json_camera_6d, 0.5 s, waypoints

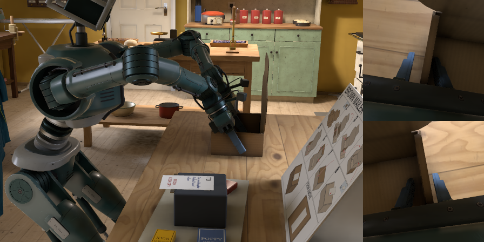R 178 80 1460, 53 85 6, -11 14 -98, 36. L 211 20 1685, 54 79 31, -14 44 -89, 36. Base. Camera 500, 1 -96 -27
{"right": {"position": [0.178, 0.080, 1.460], "rotation": [0.843, -0.511, -0.167, -0.111, 0.139, -0.984], "gripper": 0.036}, "left": {"position": [0.211, 0.020, 1.685], "rotation": [0.833, -0.432, -0.344, -0.138, 0.440, -0.887], "gripper": 0.036}, "base": [0.000, 0.000, 0.000]}

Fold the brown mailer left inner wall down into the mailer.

{"right": {"position": [0.179, 0.080, 1.461], "rotation": [0.844, -0.509, -0.167, -0.111, 0.138, -0.984], "gripper": 0.036}, "left": {"position": [0.213, 0.024, 1.688], "rotation": [0.829, -0.453, -0.329, -0.128, 0.420, -0.899], "gripper": 0.036}, "base": [0.000, 0.000, 0.000]}
